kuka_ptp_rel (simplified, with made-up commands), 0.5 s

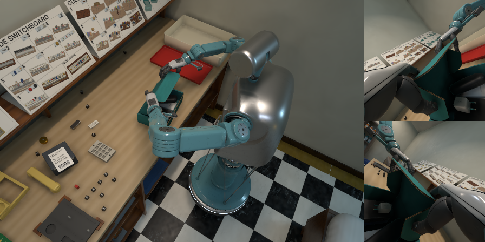R joints 54 54 -54 120 57 -33 17, 511 -100 984, 29 43 -86, 61 60 51, 55, tips 14 12 125, 20 83 125, 4 81 126. L joints 128 44 -146 121 138 22 -31, 510 100 985, 30 -42 -86, -62 59 -51, 59, tips 15 -10 124, 21 -84 126, 4 -84 126. Torso joints 284. Base. Camera 119 851 2017, 16 -56 -81, -92 -38 8

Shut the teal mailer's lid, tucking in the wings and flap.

R: PTP_REL {A1 -18.02, A2 3.28, A3 3.57, A4 2.83, A5 -19.16, A6 21.21, A7 -3.37}
R: GRIP(53.2)
R: SET_thumb({thumb_x -1.3, thumb_y -4.6, thumb_z -0.9})
R: SET_index({index_x 0.7, index_y 1.3, index_z 0.0})
L: PTP_REL {A1 -20.45, A2 9.81, A3 9.10, A4 2.72, A5 -21.09, A6 11.17, A7 -10.62}
L: GRIP(58.2)
